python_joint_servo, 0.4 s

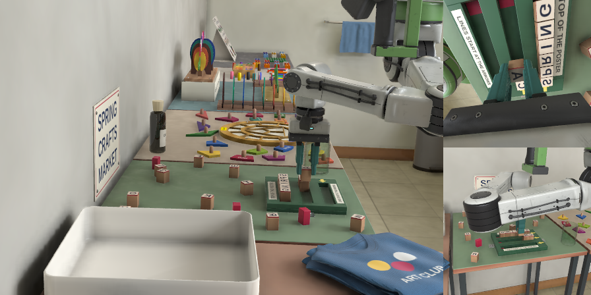R joints -95 80 90 128 -82 -96 58, 595 165 73, 0 -1 -100, 100 -2 0, 24. Torso joints 326. Base. Camera 769 1768 508, 2 -97 -24, -100 -3 3
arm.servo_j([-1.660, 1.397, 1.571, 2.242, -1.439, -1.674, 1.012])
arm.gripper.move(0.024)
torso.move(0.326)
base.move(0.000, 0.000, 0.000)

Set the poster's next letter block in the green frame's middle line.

arm.servo_j([-1.660, 1.392, 1.580, 2.239, -1.428, -1.672, 1.013])
arm.gripper.move(0.000)
base.move(0.000, 0.000, 0.001)
